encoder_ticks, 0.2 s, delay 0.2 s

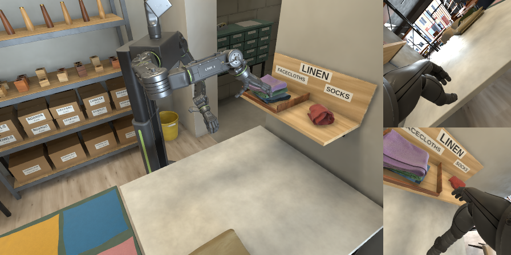R joints 105 58 -96 102 81 -62 31, 570 -233 427, 0 0 -100, 95 30 0, 81, tips 13 -28 92, 18 106 93, 3 106 94, -11 107 92, -25 102 73. L joints 18 27 -75 112 -6 -45 40, 341 -69 92, 18 -20 -96, -64 71 -27, 29, tips 13 -18 105, 18 -60 106, 3 -60 105, -11 -62 102, -23 -62 92. Torso joints 830. Base. Camera 603 -1122 907, -27 76 -58, 96 28 -8
3238,2708,961,3211,2971,1342,2396,81,13,-28,92,18,106,93,3,106,94,-11,107,92,-25,102,73,2256,2353,1200,3317,1976,1537,2504,29,13,-18,105,18,-60,106,3,-60,105,-11,-62,102,-23,-62,92,830,0,0,2048

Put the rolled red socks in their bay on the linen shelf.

3234,2700,960,3199,2973,1345,2390,81,13,-27,93,18,106,93,3,106,94,-11,107,92,-25,102,73,2261,2352,1200,3310,1983,1541,2503,29,13,-18,105,18,-60,106,3,-60,105,-11,-62,102,-23,-62,92,830,-80,0,2049
